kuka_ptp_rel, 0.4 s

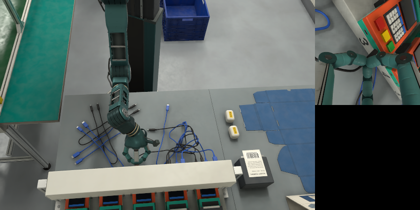R joints -24 19 92 34 -94 55, 531 268 51, 57 26 -78, 71 -63 31, 1, tips 0 -10 137, 5 3 134, -9 5 137. Torso joints 646. Base. Camera 838 427 1086, -50 -15 -85, -35 94 4

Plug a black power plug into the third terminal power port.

PTP_REL {A1 -0.01, A2 -0.15, A3 0.28, A4 0.00, A5 -0.09, A6 0.07}
GRIP(24.9)
SET_thumb({thumb_x 0.0, thumb_y -19.0, thumb_z 5.0})
SET_index({index_x 17.9, index_y 10.0, index_z 5.4})
SET_middle({middle_x -18.6, middle_y 10.6, middle_z 6.3})
